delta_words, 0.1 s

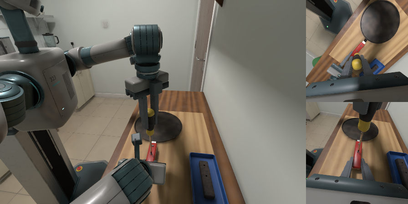R -24 456 347, 10 71 70, 99 0 -15, 30. L -18 298 389, 0 100 0, 76 0 65, 29. Base. Camera 505, -1 49 87, 100 2 0

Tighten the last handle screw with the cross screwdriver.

R right 0 tipaway 0 close 10 L up 3 ccw 1 close 29 B500500500
